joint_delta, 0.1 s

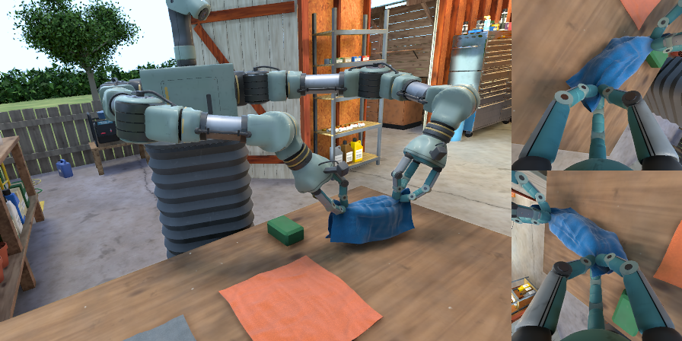R joints 88 -12 -99 68 -96 53 -26, 476 296 111, 1 59 -81, -2 -81 -59, 1, tips 0 -10 148, 9 1 147, -7 2 146. L joints 89 69 -99 70 -87 99 -125, 480 457 111, -1 -50 -87, -2 -87 50, 1, tips 0 10 148, 7 -3 146, -8 -1 147. Torso joints 441. Camera 1052 -10 428, -93 19 -33, 22 97 -8

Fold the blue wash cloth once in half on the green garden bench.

R505500502498501503503527t500528482i470486476m529485477 L505498500496497508498526t500473483i472514478m530514476
